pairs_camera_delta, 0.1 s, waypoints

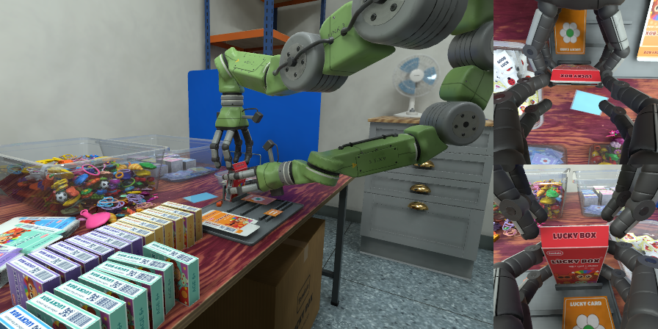R -28 45 830, -81 14 56, 54 -16 82, 59, tips 18 -37 146, 18 38 146, -18 38 146, -18 -37 146. L -39 -9 826, 0 98 19, -54 16 -83, 66, tips 18 41 147, 18 -41 147, -18 -40 147, -18 40 147. Base. Camera 269, 1 -98 -20

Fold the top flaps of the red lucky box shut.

R: position x=+0 y=+0 z=+1 grip=-14 thumb thumb_x=+0 thumb_y=+3 thumb_z=+0 index index_x=+0 index_y=-4 index_z=+0 middle middle_x=+0 middle_y=-4 middle_z=+0 ring ring_x=+0 ring_y=+2 ring_z=+0 | L: position x=-1 y=-1 z=+1 rotation rx=+0.0 ry=+0.0 rz=+0.0 grip=-5 thumb thumb_x=+0 thumb_y=-4 thumb_z=+0 index index_x=+0 index_y=+4 index_z=+0 middle middle_x=+0 middle_y=+3 middle_z=+0 ring ring_x=+0 ring_y=-3 ring_z=+0 | base forward=+0 left=+0 turn_left=+0.0
